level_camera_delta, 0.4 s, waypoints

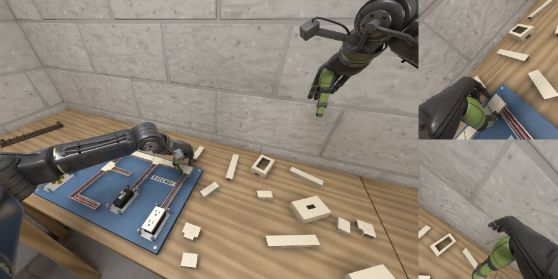R 294 182 412, 0 100 1, 34 0 94, 96, tips 15 -12 123, 21 106 124, 4 106 125, -13 107 122, -28 104 102. L -94 452 436, 1 100 1, -60 2 -80, 24, tips 15 -19 124, 15 -73 125, 7 -44 65, -10 -41 58, -22 -41 52. Base. Camera 494, 0 60 80, 100 0 0

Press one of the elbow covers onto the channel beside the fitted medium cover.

R500500499500500500500 L494499470501500500501t500501500i500498500m499500508r500501506l501501505 B500500500
